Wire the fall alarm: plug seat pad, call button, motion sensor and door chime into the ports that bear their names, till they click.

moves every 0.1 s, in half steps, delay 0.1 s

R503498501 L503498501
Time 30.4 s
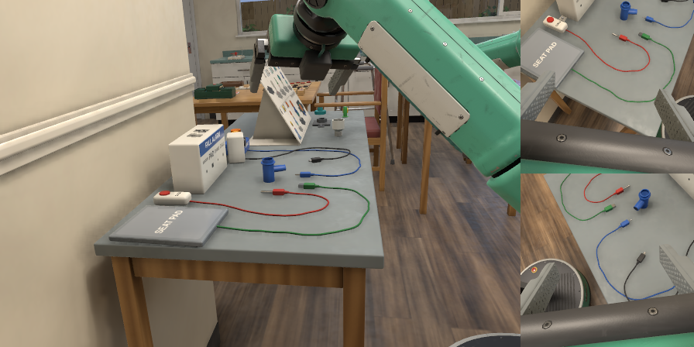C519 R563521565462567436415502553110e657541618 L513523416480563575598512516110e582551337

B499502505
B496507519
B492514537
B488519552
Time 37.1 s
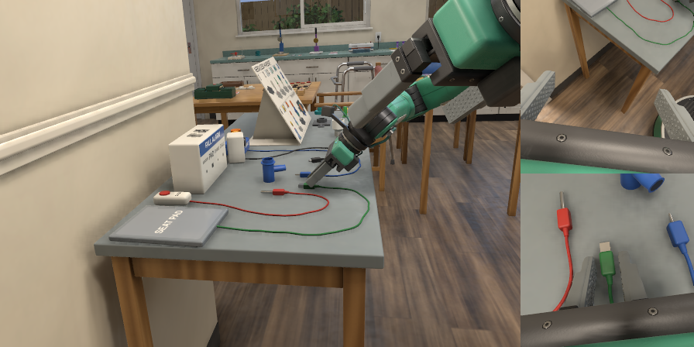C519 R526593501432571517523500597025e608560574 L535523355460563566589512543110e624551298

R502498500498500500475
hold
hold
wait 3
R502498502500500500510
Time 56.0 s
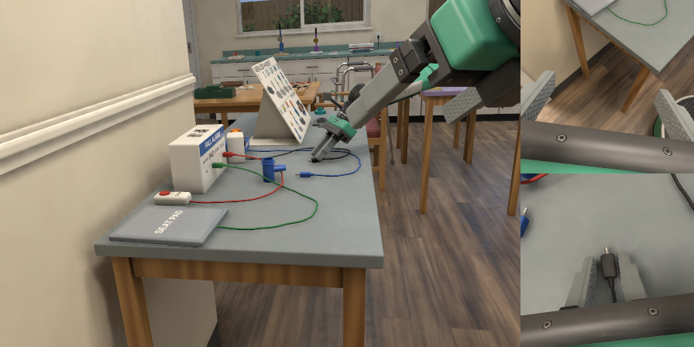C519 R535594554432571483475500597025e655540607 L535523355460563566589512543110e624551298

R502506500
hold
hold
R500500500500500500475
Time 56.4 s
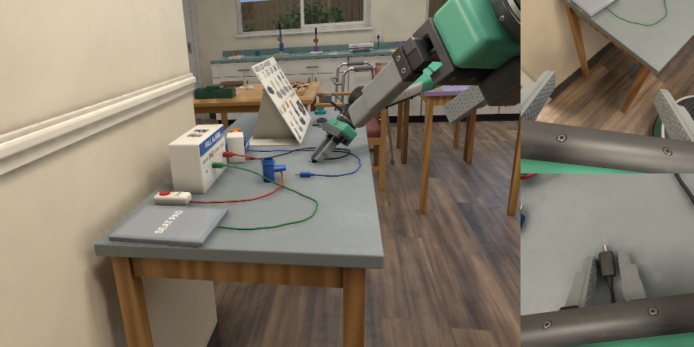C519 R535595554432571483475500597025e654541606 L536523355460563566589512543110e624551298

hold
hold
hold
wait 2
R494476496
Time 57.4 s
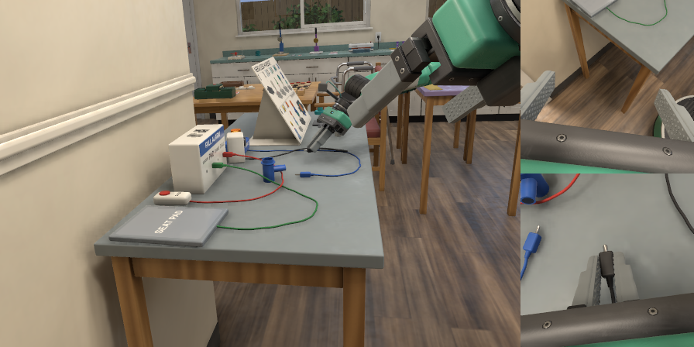C519 R531584552432571483475500597015e651539606 L535523355460563566589512543110e624551298

R443436451498502500500
R435460443498514502500e411506467
R431478439500526502500
R431490435500526502500
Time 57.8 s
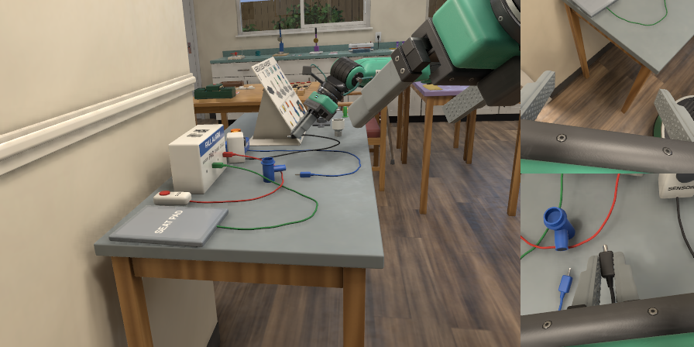C519 R518573541431571486481501598015e636538602 L535523355460563566589512543110e624551298

R431496431500522500500
R429498431500520500500
R429498431500520502500
R429500431500520502500
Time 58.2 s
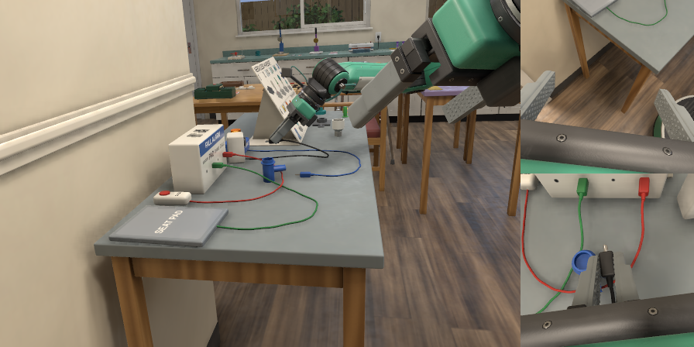C519 R503572527430571498497500600015e616543589 L535523355460563566589512543110e624551298

R431500431500520500500e413504413
R433498433500522500500e417496409
R435500437500520500500
R439514449500516502500
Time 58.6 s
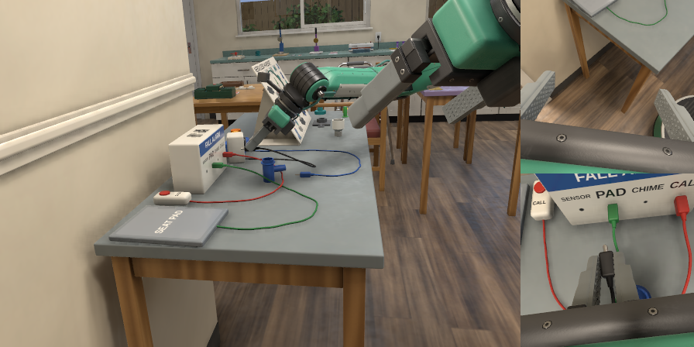C519 R488572512430571509513500599015e598544572 L535523355460563566589512543110e624551298

R443526465500510502500
R452544485
R458554501
R464542511
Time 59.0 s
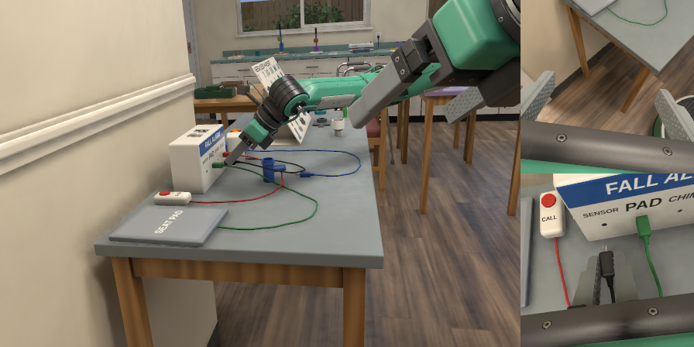C519 R476579506431571513519500598015e588545557 L535523355460563566589512543110e624551298

R468520511500500500500
R482506506
R496500502
hold
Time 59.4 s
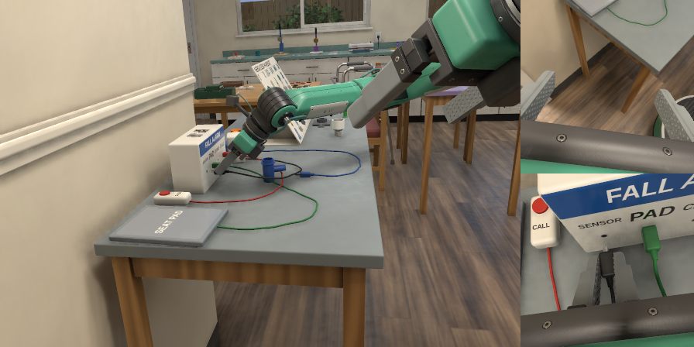C519 R470584507431571513519500598015e586546552 L535523355460563566589512543110e624551298

hold
hold
R498498502
R492498502
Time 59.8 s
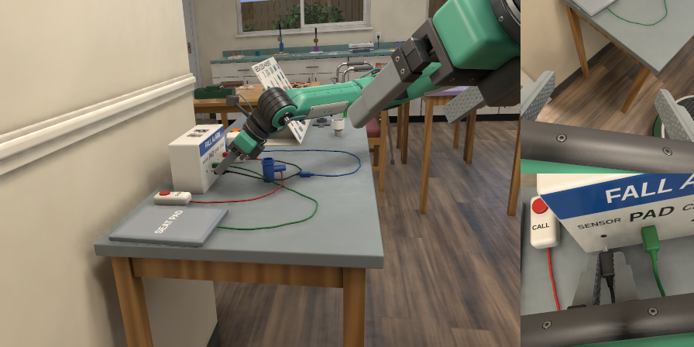C519 R470584507431571513519500598015e586546552 L535523355460563566589512543110e624551298

R488498504
R486498506
R482498506
R480498504500500502500
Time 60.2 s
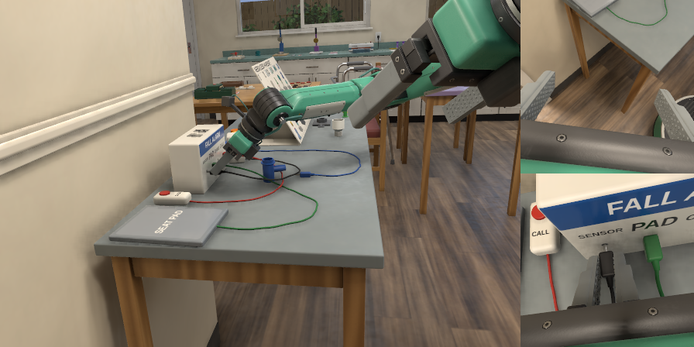C519 R467584508431571513519500598015e585546550 L535523355460563566589512543110e624551298

R476500506
R472500508500500504500
R474500508
R482500506
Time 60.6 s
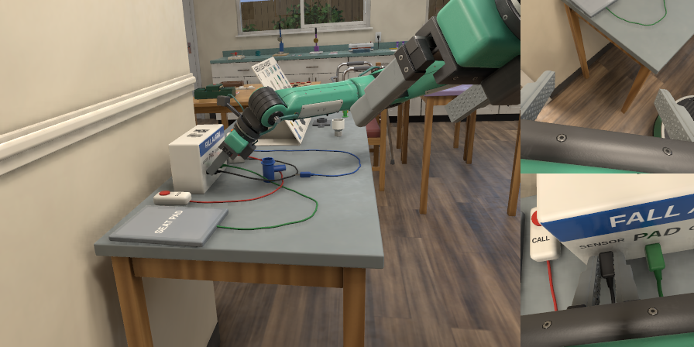C519 R465584508431571513519500598015e584545547 L536523355459563566589512543110e624551298

R490500504
R498500504500500504500
R502498502
R506498500500500502500
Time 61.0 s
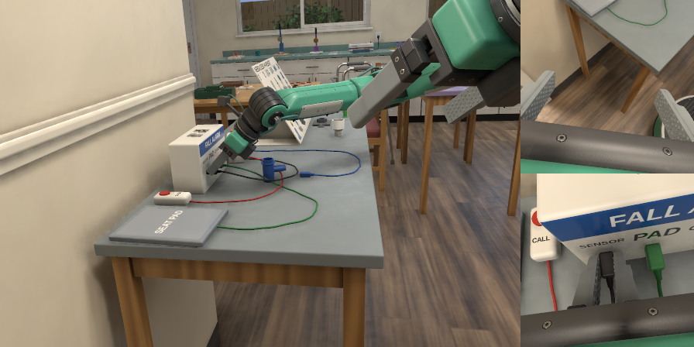C519 R465584508431571513519500598015e584545547 L535523355460563566589512543110e624551298

R506498500
hold
R506498500
hold
R506498500500500498517
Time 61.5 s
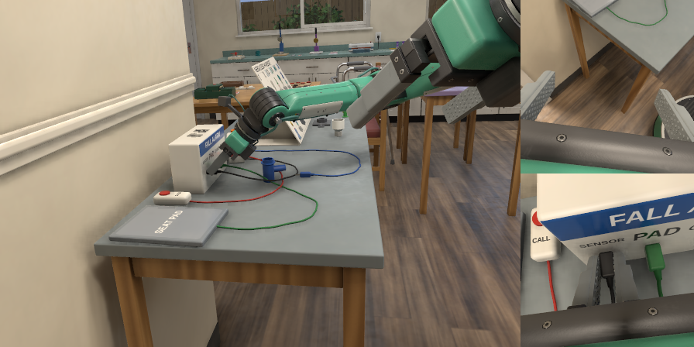C519 R465584508430570513519500598015e584545548 L535523355460563566589512543110e624551298

hold
hold
hold
hold
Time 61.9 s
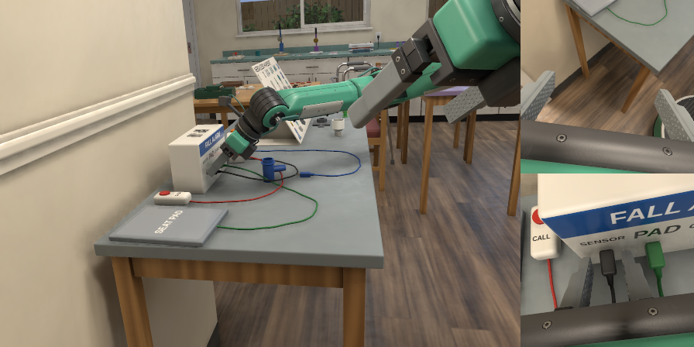C519 R465584508431571513519500598032e584545548 L536523355460563566589512543110e624551298

hold
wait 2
R518476498
R534454495
R556438499
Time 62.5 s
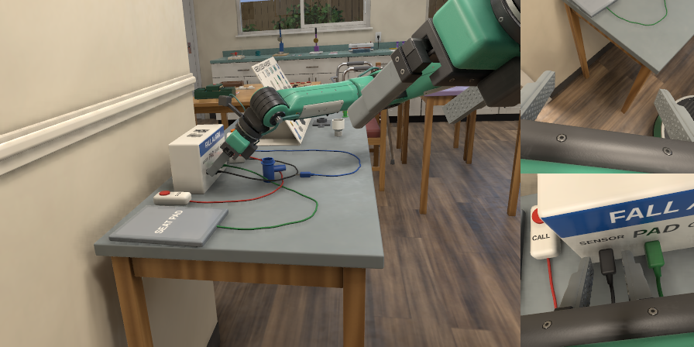C519 R466583508431571513519500598032e584545549 L535523355460563566589512543110e624551298

R576442505
R592460517
R598484524500498500500
R603498530500496500500e555508575
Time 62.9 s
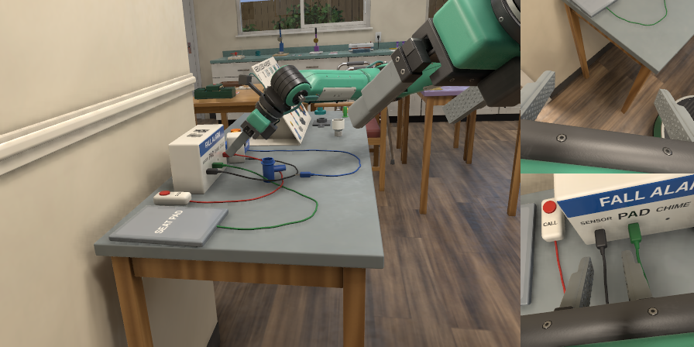C519 R481572508431571513519500598032e590543561 L536523355460563566589512543110e624551299

R605500530
R604500530500498498500
R604504530500496498500
R602512530
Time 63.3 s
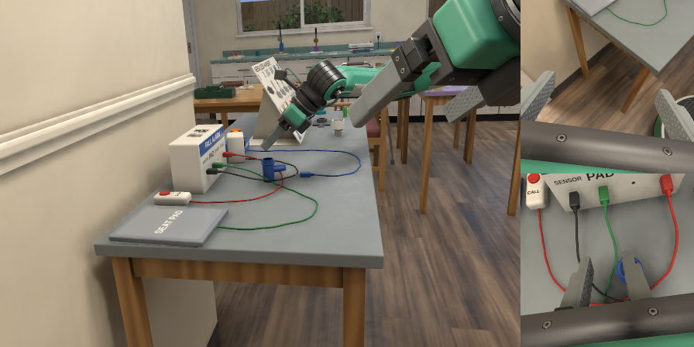C519 R502572514430571512517500599032e602545577 L536523355460563566589512543110e624551299

R600524528
R592544527
R580558525e563518537
R560556519
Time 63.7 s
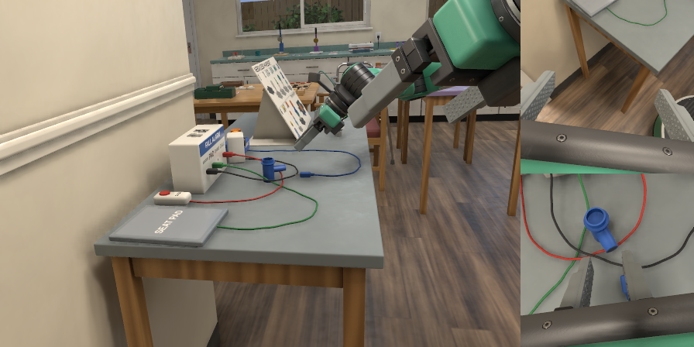C519 R522576520430571511515500599032e617548588 L536523355460563566589512543110e624551299

R538542511
R520524506
hold
R502500500
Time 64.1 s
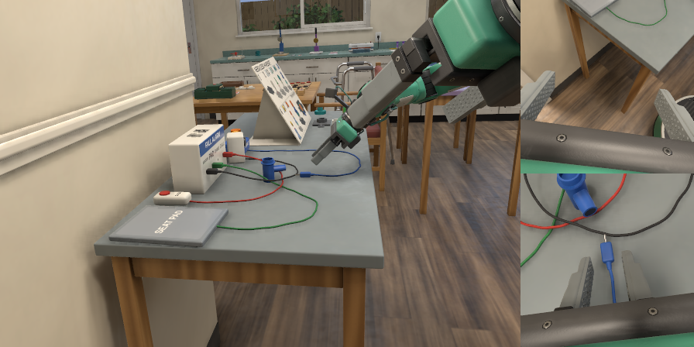C519 R531586523431571511515500599032e625551592 L535523355460563566589512543110e624551299

hold
R498500502500498500493
R478510502
R460522505500498498500
R466536503
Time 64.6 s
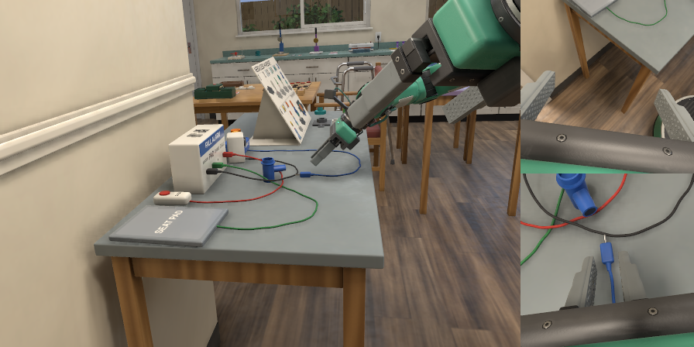C519 R529587523431571510514500599025e624552591 L536523355460563566589512543110e624551299

R482542502
R496532502
R502516502
R502504502
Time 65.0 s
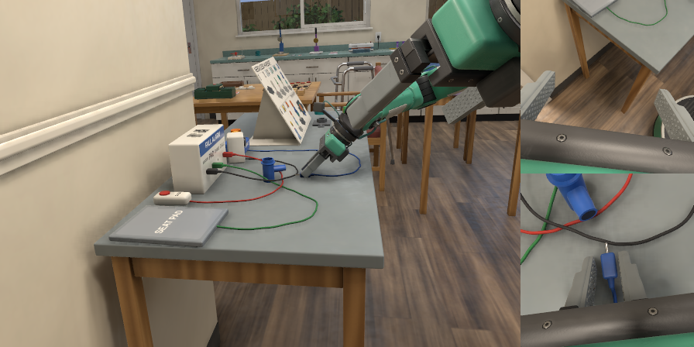C519 R524595523432572510514500599025e622555589 L535523355460563566589512543110e624551299

hold
hold
R502502502498500500475
hold
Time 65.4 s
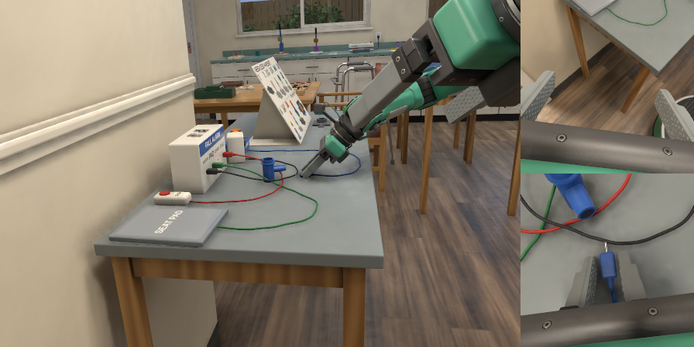C519 R524595523431572510514500599025e623555588 L536523355460563566589512543110e624551299

R502502502500500500500
hold
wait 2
R496476510
R488448522e494468512
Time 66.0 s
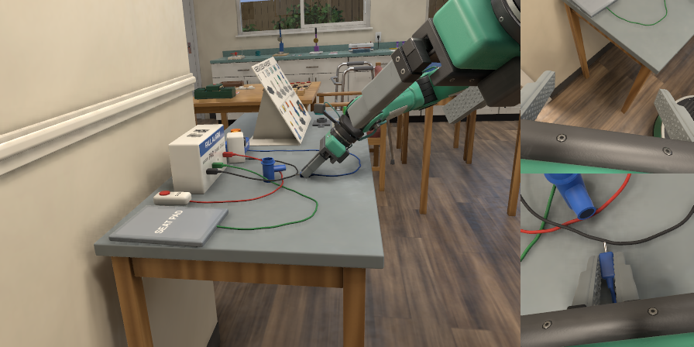C519 R524595523431572509514500599015e623555589 L536523355460563566589512543110e624551298

R479418532e490452516
R469410539e488450514
R443424539500494500500e480458504
R419448535500492500500e466472489
